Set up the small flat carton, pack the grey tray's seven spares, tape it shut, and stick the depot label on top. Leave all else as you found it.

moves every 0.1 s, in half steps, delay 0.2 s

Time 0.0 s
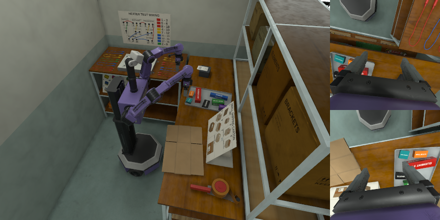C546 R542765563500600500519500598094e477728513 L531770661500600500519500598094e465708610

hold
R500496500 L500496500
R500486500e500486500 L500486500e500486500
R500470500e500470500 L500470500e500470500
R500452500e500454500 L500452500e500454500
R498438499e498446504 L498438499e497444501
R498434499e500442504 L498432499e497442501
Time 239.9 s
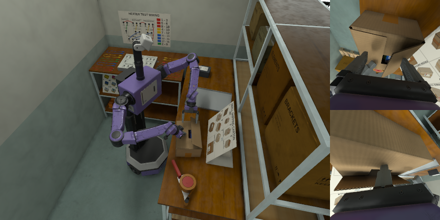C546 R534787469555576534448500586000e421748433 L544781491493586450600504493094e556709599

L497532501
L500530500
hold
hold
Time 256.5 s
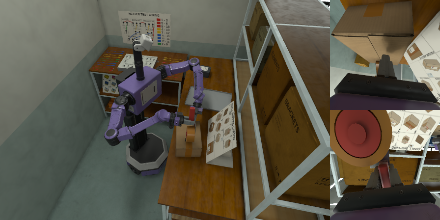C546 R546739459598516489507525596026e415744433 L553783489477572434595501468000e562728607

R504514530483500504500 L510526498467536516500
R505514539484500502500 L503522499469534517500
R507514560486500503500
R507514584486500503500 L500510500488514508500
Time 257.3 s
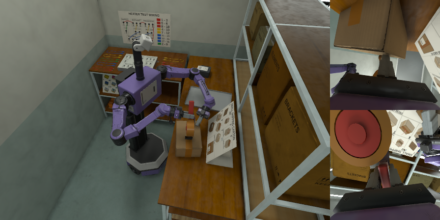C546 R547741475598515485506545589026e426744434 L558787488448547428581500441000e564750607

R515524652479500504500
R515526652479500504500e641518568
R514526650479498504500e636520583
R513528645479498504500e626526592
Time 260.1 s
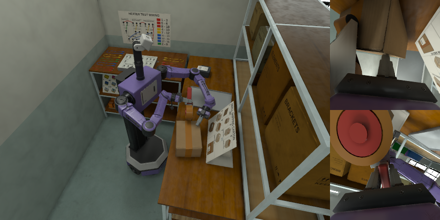C546 R551758528598514484505558581027e470754456 L559787488448546428581500441000e564750607

R504442530500502500500
R502408510511500500500e514482513
R499378482518500499500e497474492
R495374461518498499500 L496506498e499500502
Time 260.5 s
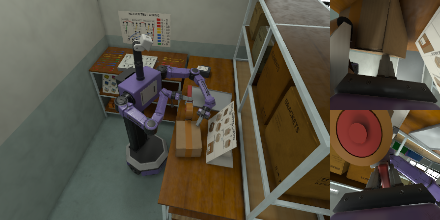C546 R551754531598514483505559581027e473754460 L559787488448546428581500441000e564750607

R479410438508494506500 L497482497e500490504
R461460420494488513500 L499454497502498501500e501484507
R448498399482482523500 L504430502497488507500
R439516384473476527500 L508420508490476518500
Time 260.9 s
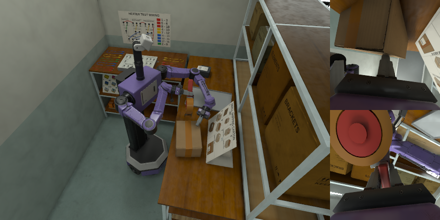C546 R550737525597517486503552585027e472750458 L558786488448546429581500441000e564750607

R438520373470474533500e338474401 L512428518485468524500
R437520368468472534500e330480420 L520432530483464530500
R440520367470472535500 L528440545481464533500
R439522369470472535500 L537444555480464535500
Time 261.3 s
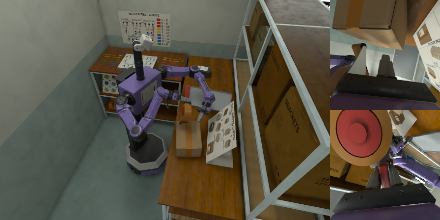C546 R541739508595530495485561578027e453747442 L560775489453539421587505451000e563748612

R435524367470472535500e342482473 L543448567480466535500
R431524368470470533500e352486490 L546448575480466535500
R427530368472470534500e361494499 L548450584482466536500
R421534370472470534500e377494508 L552450590481466538500
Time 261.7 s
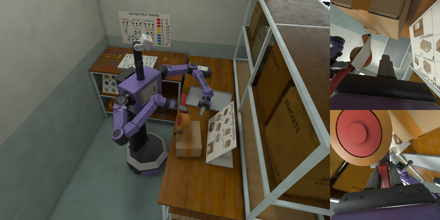C546 R532743487588547503462567563027e426744434 L566766497464522409593517468000e561749626

R415542374473470532500e385494518 L557454599483468539500
R412548377473468532500e397494521 L560456602483470539500
R408550381474468530500e405494522 L562456608485470539500
R405554382474470530500e417494525 L563458610486470542500
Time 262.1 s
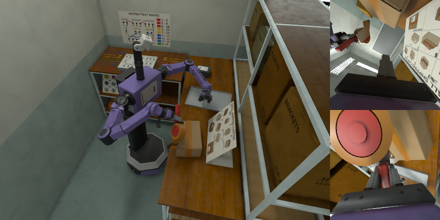C546 R520749467578562509441567546027e406743434 L574758511479508403593534482000e554749641

R402556385474470530500 L564458613488470543500
R398560388475470528500 L564458613488470543500
R395560391475470528500 L565460616491470542500
R394562393477470527500 L565462616491472542500
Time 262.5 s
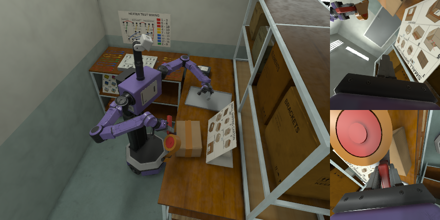C546 R506757449565575512425561526027e391742438 L584752528494498400585552494000e545746654

R392560392477470527500 L565462616492472543500
R391560394476468525500 L565464616494472543500e436460542
R391560394476468525500 L564464615494470543500
R391558394474468524500 L564466615496470544500
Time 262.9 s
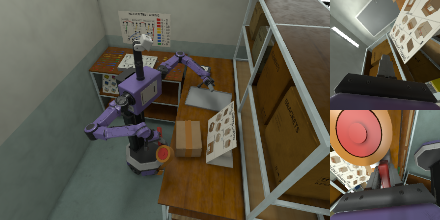C546 R490767433552584513415552507027e382741442 L594746546511494401571570504000e534740663

R391556394474468524500 L563466612498470545500
R392554392474468524500 L561466611498470545500
R393552390474468524500 L560470609501470544500
R396550387475468522500 L558470608501470544500e456442507
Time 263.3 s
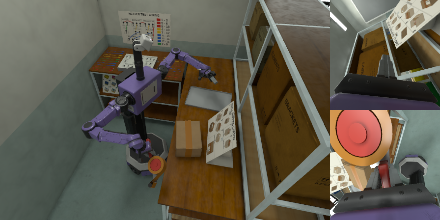C546 R473776416539591510410541485026e377740445 L604741564528497404551585512000e524734669

R397546386473466521500 L559470606503470543500
R398544384472466520500 L558470603503470543500
R399542382471466522500 L556470603503470543500
R400540378471464522500 L553472599503468543500
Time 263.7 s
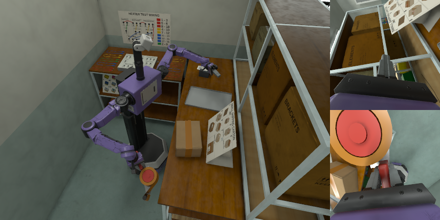C546 R458784399527596505410527465026e376740446 L613736581542506410527594519000e517726671

R405536378471464522500 L552472597504468541500e480416472
R410534380470466520500 L548474591505470539500
R426526398476474516500 L540478574505474533500
R445520421481482509500 L526482555504480526500
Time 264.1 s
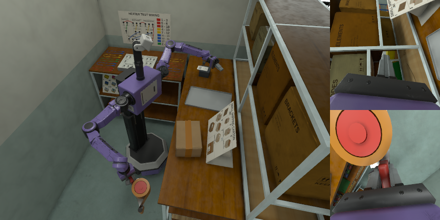C546 R442790380516599495417511445026e377741445 L621732596554519418501597523000e512715668

R468510453 L516490533
R486502477493494501500
hold
hold
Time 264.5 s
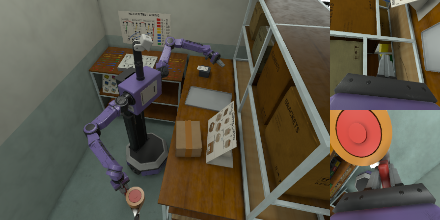C546 R433794368511599488423501436026e380742444 L625729604559528424486596525000e511705664

L501500503
hold
hold
hold
R499494502
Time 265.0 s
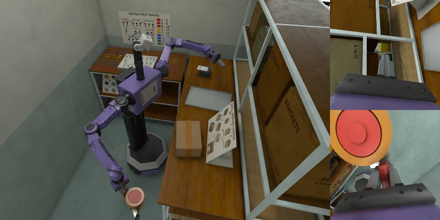C546 R433794367510599488424500436026e380742444 L626729604559529425485596525000e511704663

L500500504
R498494504
R499494502
hold
L499500502
hold
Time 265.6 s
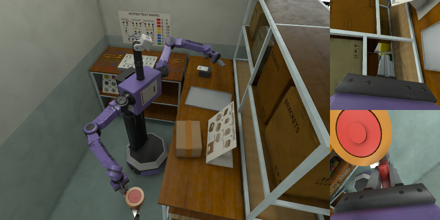C546 R433794368510599487424500436026e380742444 L626729605559529425485596525000e511704663

hold
B498500496
B491500484
R499496502497502497500 B482500467
R490494502 L494496499 B473501452
B466501444
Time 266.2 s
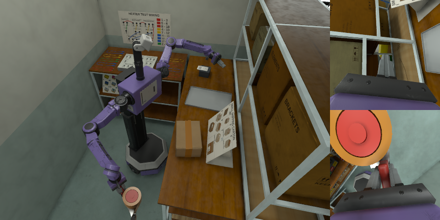C546 R426794369509599487421499438026e377742446 L626730599556529423486596525000e512704663

R489494506 B462502438
R498494506 L498500504 B461502435
B464502436
B469501446
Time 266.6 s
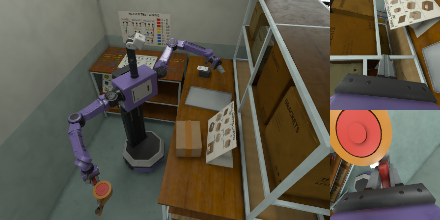C546 R380794384508599485411500454026e348742467 L617728576542529414491596527000e518704658

B477500459
L504502500 B486500476
R508496497 L506502501 B497500489
R511496496 L507504503 B510499491
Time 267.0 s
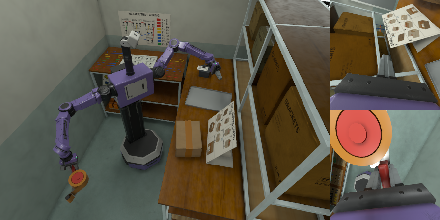C546 R345794403506598484406500467026e323742492 L608728558529528409495596528000e522704653

L508504501 B526499483
L507504494 B541498471
R501502492 B553498464
L502504486 B560497460
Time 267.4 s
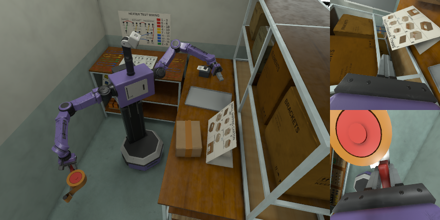C546 R345793401505598483405500469026e323742492 L611728551527528408496596528000e525704648

B564497460
B564497461
B560497465
B552497470
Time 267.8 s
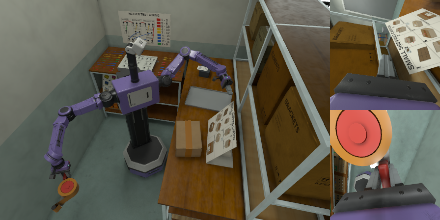C546 R337794388503599483402500480026e325742483 L618729507517529406498596529000e543704617

B540498478
B525499489
R501492507 L498494514
B501499506
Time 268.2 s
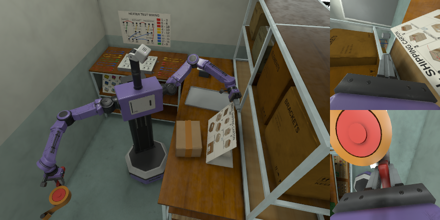C546 R331794378502599484401500488026e327742473 L621730474509529405501596529000e556704588

B499499514
B500499524
R504500495 L505504498 B500499533
R506500492500498500500 B500499542
